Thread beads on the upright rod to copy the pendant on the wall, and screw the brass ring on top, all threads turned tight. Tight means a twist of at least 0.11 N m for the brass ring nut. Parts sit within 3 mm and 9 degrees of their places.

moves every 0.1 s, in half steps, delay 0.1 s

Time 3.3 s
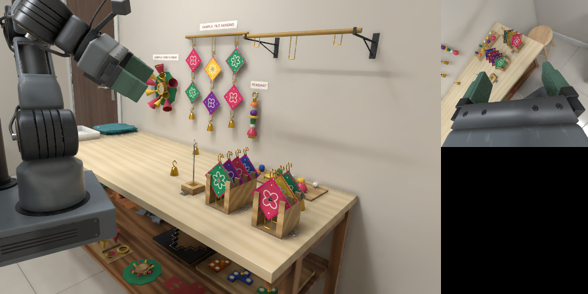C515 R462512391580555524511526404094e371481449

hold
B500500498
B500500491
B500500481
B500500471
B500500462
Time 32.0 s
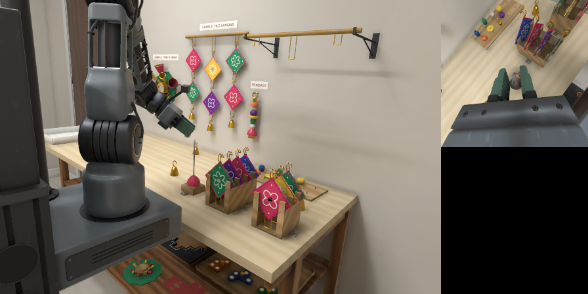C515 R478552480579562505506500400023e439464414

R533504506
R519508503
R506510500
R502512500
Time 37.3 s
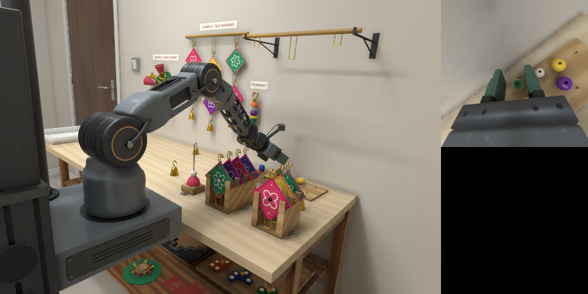C515 R568589525580555526531500405038e484508460

hold
hold
hold
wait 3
R502512501
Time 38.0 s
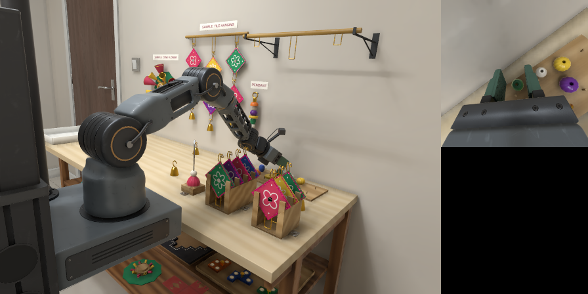C515 R569592525580554526531500405038e485512461

R504524501
R504530501
R502528500
R500522500
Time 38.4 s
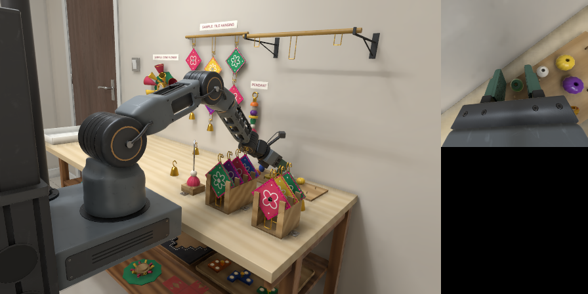C515 R569597526580555526531500405038e487516462

R500516500500500500462
R500508500
R500504500
hold
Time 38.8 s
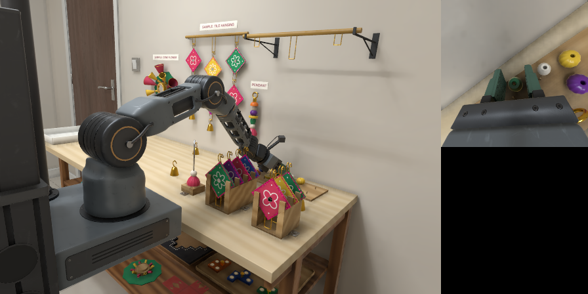C515 R569600526580555526531500405038e487517463

hold
R500500500
hold
hold
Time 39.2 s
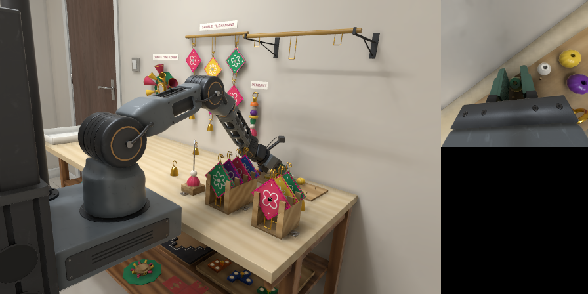C515 R569600526580554526531500405024e487517463

hold
R500472500
R495444497
R474422486500504500500
R450420474500506500500
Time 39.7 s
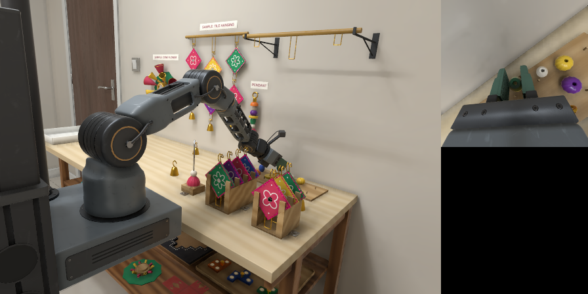C515 R568590525580554526531500405024e485509461

R429422465500508500500
R417432457500508500500
R412440455498508500500
R409444453498508500500
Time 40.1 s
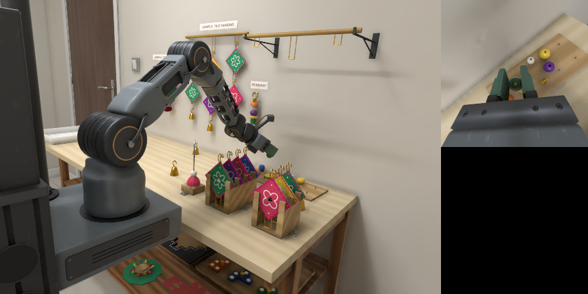C515 R551575517581554522526500403024e473491454

R407446454500508502500
R407448454500508502500
R407450454498508500500
R405452452498508500500
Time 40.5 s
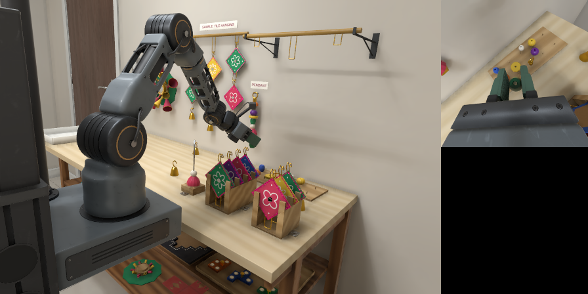C515 R532564507582554518521500402024e461477444

R405454452500508500500
R405456450500510500500
R403460451500510502500
R400464449499508502500
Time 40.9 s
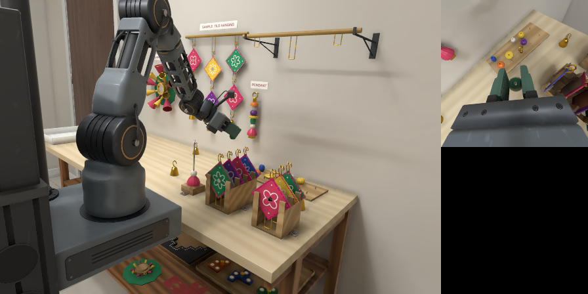C515 R512554497583554513515500401024e449469432

R400472449498508500500
R398480450500508500500
R398492450500508502500
R403504451499508502500
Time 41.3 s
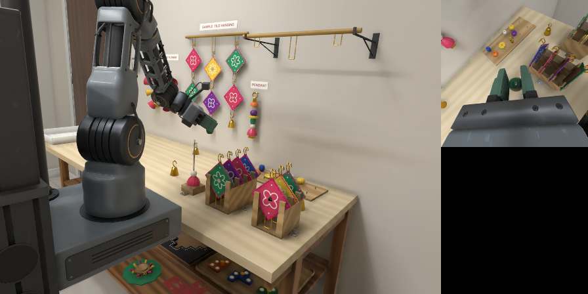C515 R491549487584554509510501401024e441465419

R419516459498508500500
R441520470498506500500
R469514483
hold
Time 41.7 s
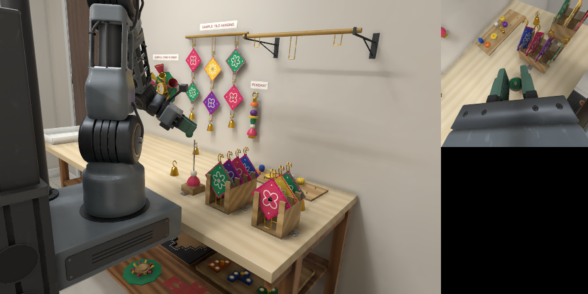C515 R478552480584554505506500400024e439464417

R498502500
hold
hold
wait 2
R519500503
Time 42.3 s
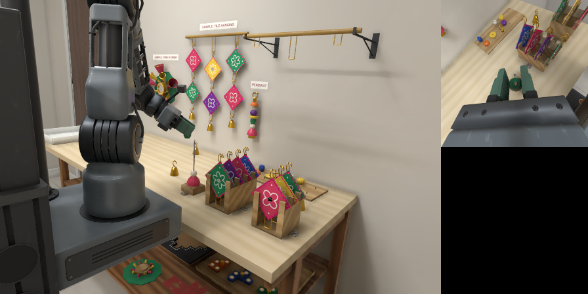C515 R478552480584555505506500400024e439464417

R535500507
R533502506
R517506504
R507510502
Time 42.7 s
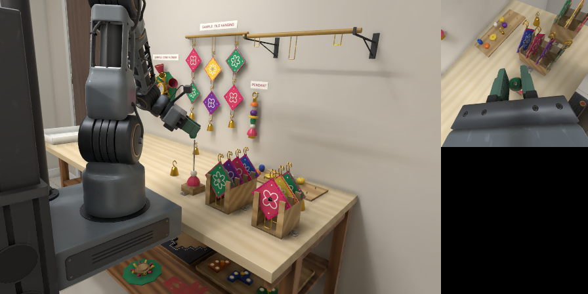C515 R484552481584555505506499400024e440465418

R502512501
R500512500
R500512500
hold
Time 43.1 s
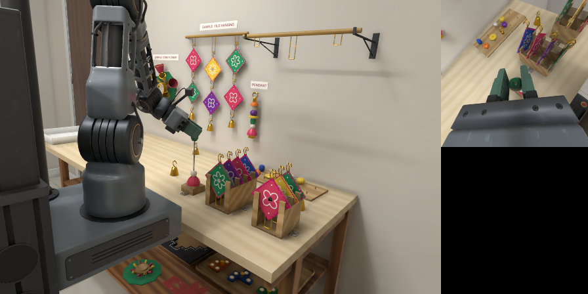C515 R484555481584555505506500400024e440465421

hold
hold
R500524500
R500548500
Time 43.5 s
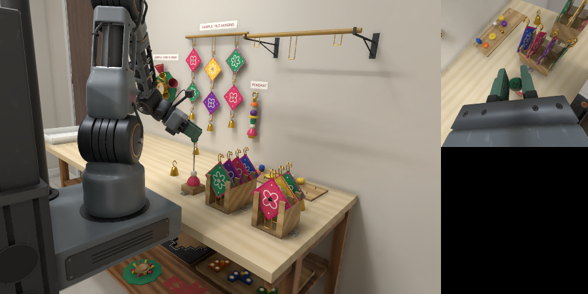C515 R484556482584555505506500400024e440465421

R500566500
R500570500
R500572500
R500570502
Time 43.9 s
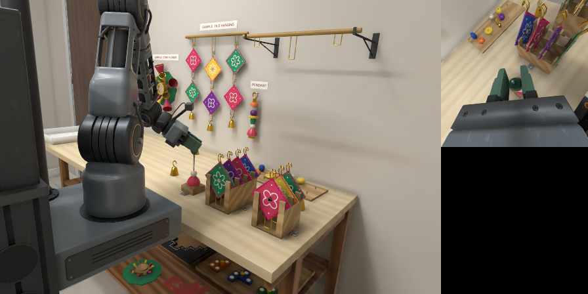C515 R484570481584554505506499400024e440470436

R500558500
R500544500500500500518
R500524500
hold
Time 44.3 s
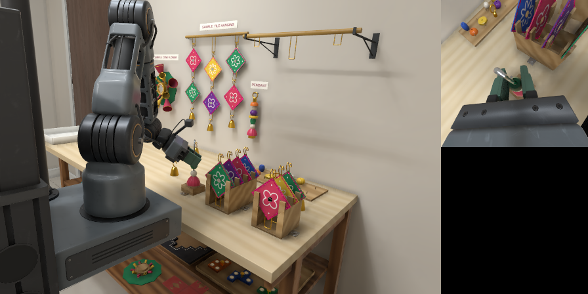C515 R484581481584554505506499400024e441475446

hold
hold
hold
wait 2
R475488498
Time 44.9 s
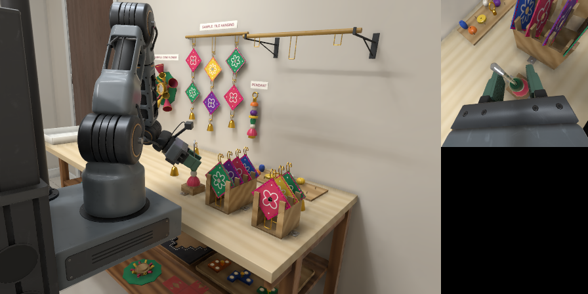C515 R484581481584554505506500400042e441475446

R448476497
R426466503
R425464515500502502512
R453472551
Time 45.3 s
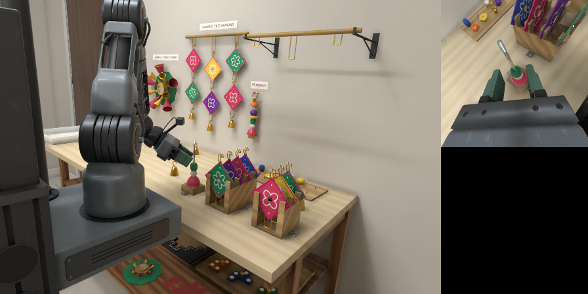C515 R473576482584554505506500400042e434472440

R491482585500500500500
R537492596
R567496584
R589500566
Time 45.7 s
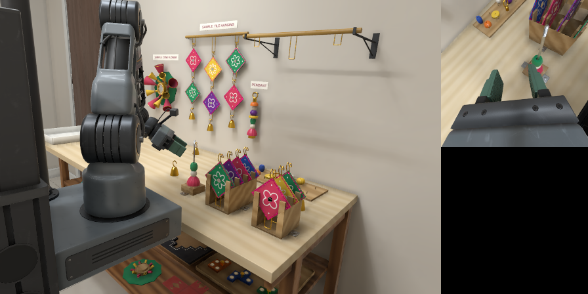C515 R474573498584555504505500400054e437476447

R600504553
R609506538
R611508531
R612508525
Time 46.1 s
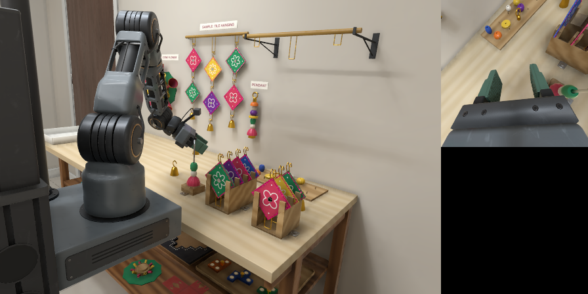C515 R495574508583555504505500400054e447480453

R613508520
R616508516
R615510514
R615512514
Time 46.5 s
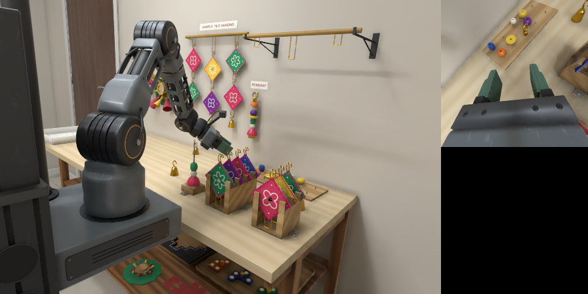C515 R518576512583555504505500400054e458485456

R613514514
R613518514
R611524513
R606534512
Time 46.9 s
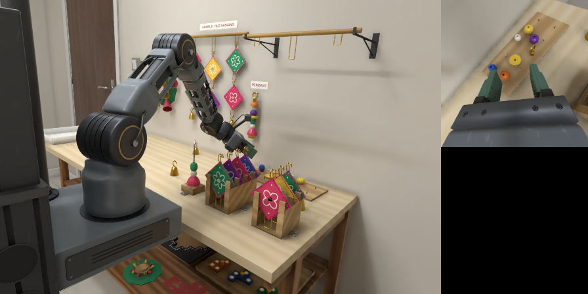C515 R541580515583555504505500400054e470494459

R596544512
R564552508
R530552503
R508534500
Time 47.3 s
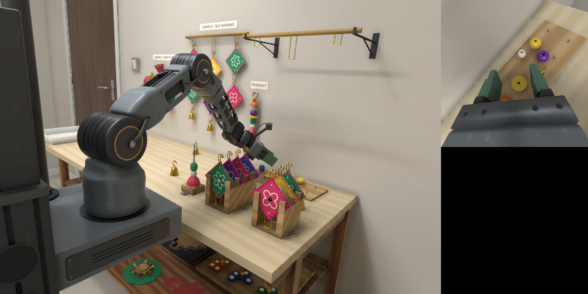C515 R557589517583556504505500400054e479506463

hold
R500500500500500502500
hold
R500500500
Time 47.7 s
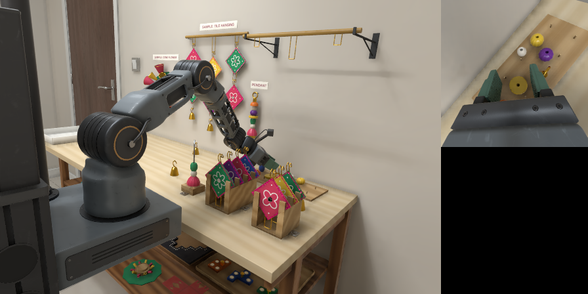C515 R558592517583556505506500400054e479507463

hold
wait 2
R502512500
R501526498
R501534498
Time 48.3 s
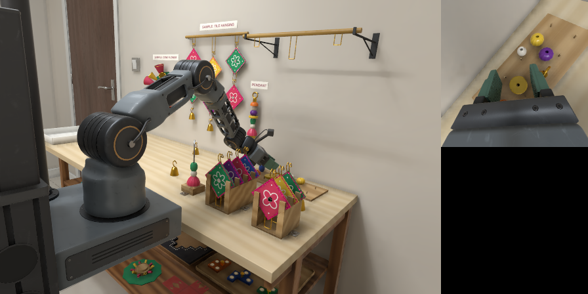C515 R558594517583556504505500400054e480508463

R500532500
R500526500
R500518500500500500460
R500508500500500500460
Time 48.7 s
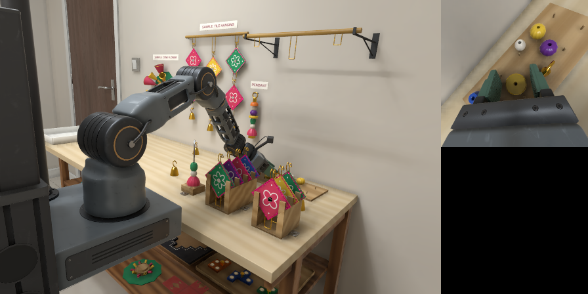C515 R558600517583556504505500400054e481512465

R500504500500500500460
hold
R500500500500500500460
R500500500500500500460
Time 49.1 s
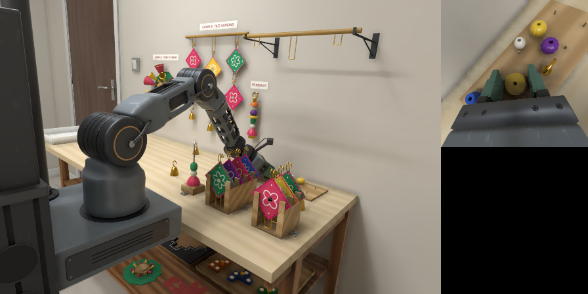C515 R558601517583556504505500400042e481512465

R500500500500500500490
R500500500500500500490
R500500500500500500490
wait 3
R500470500
R495442497
R474418488
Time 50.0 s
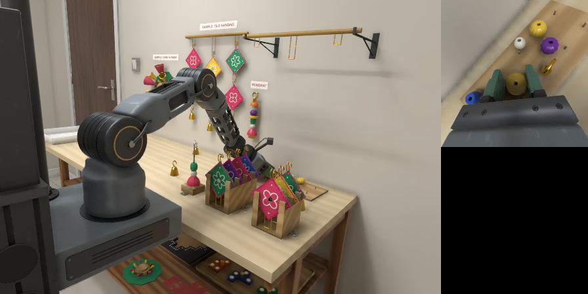C515 R558597517583556505505500400041e480508463

R451416478
R430418469
R418426461500500500500
R411434459
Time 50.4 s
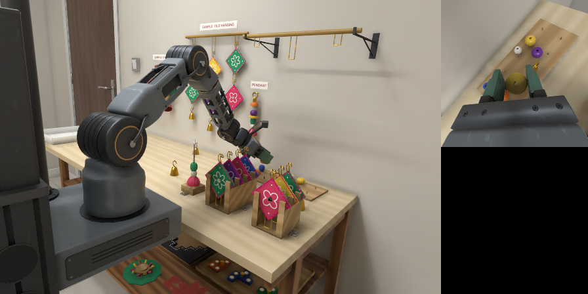C515 R547580512583556505506500400041e470491456

R408438458
R408440458
R407440458
R406444456
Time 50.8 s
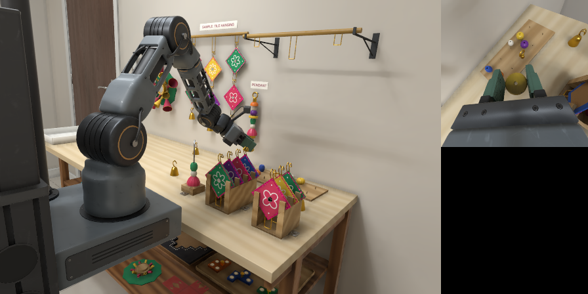C515 R530568505583556505506500400041e461480448

R404446457
R402452455
R399456454
R399464454
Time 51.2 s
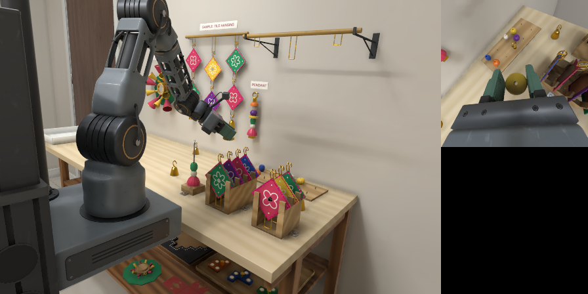C515 R508555495583556505506500400041e446468430

R397472454
R395488453
R397502454
R416514462499500502500
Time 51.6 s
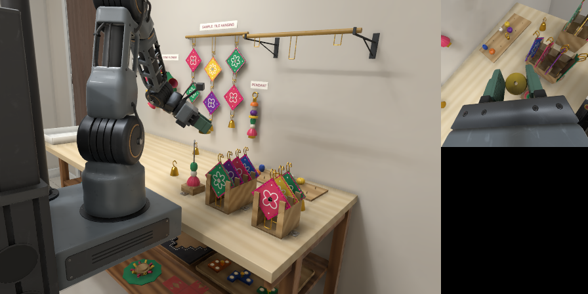C515 R489550486583555505506500400041e441465420

R439520472
R469514483
R488506495
hold
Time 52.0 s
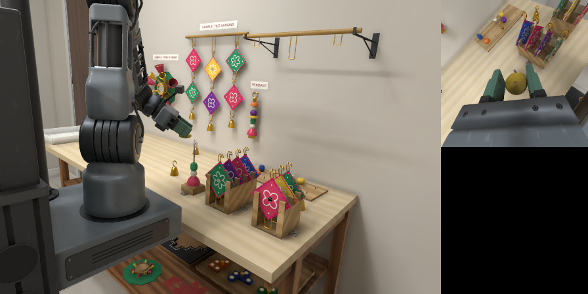C515 R475553480583556505506500400041e438464417

hold
hold
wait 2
R521500503
R541500506
